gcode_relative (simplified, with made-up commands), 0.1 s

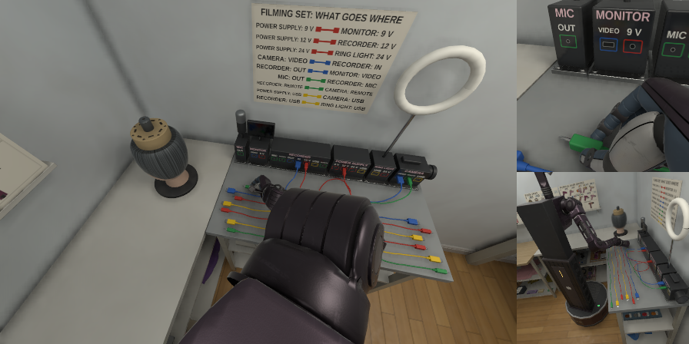R 344 -447 11, 64 13 -76, 22 -97 2, 2, tips 15 27 104, 15 47 105, 6 37 60, -8 34 53, -18 33 48. Base. Head -59 52. Camera 87 -67 698, 31 -53 -79, -86 -51 0

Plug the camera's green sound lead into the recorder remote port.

G91 G1 X0.0 Y0.0 Z0.0 A0.0 B0.0 C0.0 S0.0
M100 (middle) 0.0 0.0 -1.2
M100 (ring) 0.0 0.0 -1.1
M100 (little) 0.8 0.1 -1.5
